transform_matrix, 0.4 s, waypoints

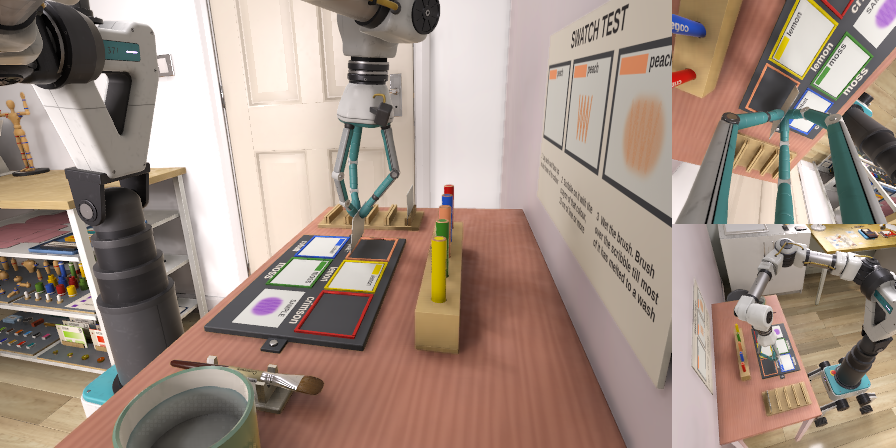R 549 -15 837, -14 6 -99, -99 -3 14, 0, tips 0 -6 199, 4 3 199, -4 3 199. Camera 732 -633 1024, -33 89 -31, 94 32 -7
matrix: 0.022 -0.990 -0.138 0.549 -0.997 -0.031 0.064 -0.015 -0.068 0.136 -0.988 0.837; gripper: 0.000; thumb: 0.000 -0.006 0.199; index: 0.004 0.003 0.199; middle: -0.004 0.003 0.199

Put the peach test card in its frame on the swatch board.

matrix: 0.021 -0.990 -0.139 0.549 -0.998 -0.030 0.061 -0.016 -0.064 0.138 -0.988 0.830; gripper: 0.004; thumb: 0.000 0.005 0.195; index: -0.008 -0.005 0.193; middle: 0.007 -0.005 0.194
